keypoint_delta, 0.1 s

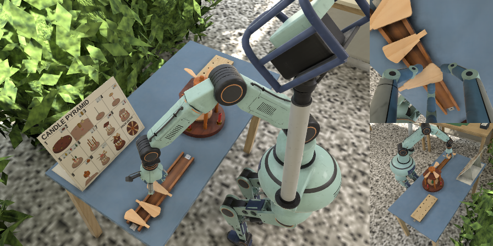R -122 1127 633, -1 100 0, 2 0 100, 42, tips 0 -28 146, 25 15 146, -25 14 146. Base. Camera 1186, 1 76 65, 100 -1 0

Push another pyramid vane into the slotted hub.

R522469520505499508488502477t500508498i491495497m509493496
